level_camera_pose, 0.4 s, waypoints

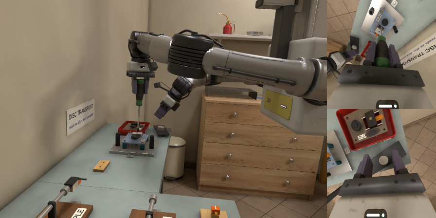R -1 257 1145, -55 82 15, 25 0 97, 50. L -82 119 910, -1 100 1, -95 0 -32, 29. Base. Camera 350, 1 20 98, 100 -5 0
R500564536445582515525500597050 L480530477499600501405500468029 B500500500

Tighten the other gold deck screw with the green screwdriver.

L477529482499600501463500407000
